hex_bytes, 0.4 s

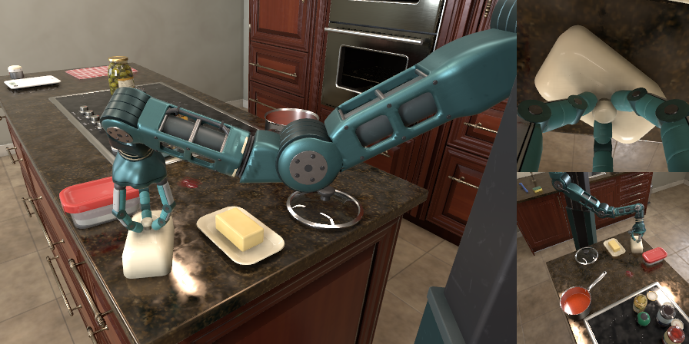R -202 408 584, 0 100 0, 28 0 -96, 17, tips 0 -15 152, 16 9 152, -15 9 152. Camera 478, 1 46 89, 100 -2 0

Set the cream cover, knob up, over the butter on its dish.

83480570D7FF8017D5FF280084D7C579E7C17A085C7C17A6
